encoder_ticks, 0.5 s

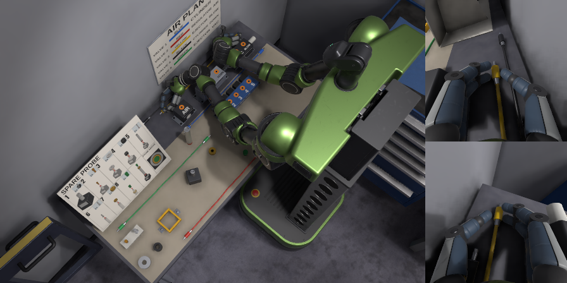R joints -13 23 64 131 59 -16, 666 -278 18, 5 -87 -50, -92 -23 32, 17, tips 0 -16 145, 12 18 147, -12 18 147. L joints -19 29 56 127 66 -6, 659 222 19, -4 86 -50, 94 -15 -32, 15, tips 0 16 145, 12 -16 147, -12 -16 147. Torso joints 572. Base. Camera -107 697 1862, 25 -25 -94, -75 -66 -2
1897,2313,2778,3539,2715,1862,17,0,-16,145,12,18,147,-12,18,147,1829,2373,2689,3498,2799,1978,15,0,16,145,12,-16,147,-12,-16,147,572,0,0,2048

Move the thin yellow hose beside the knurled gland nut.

1898,2313,2774,3542,2714,1860,3,0,-9,145,12,9,147,-12,14,147,1829,2372,2687,3502,2799,1976,3,0,13,145,12,-6,146,-12,-12,146,571,0,0,2048
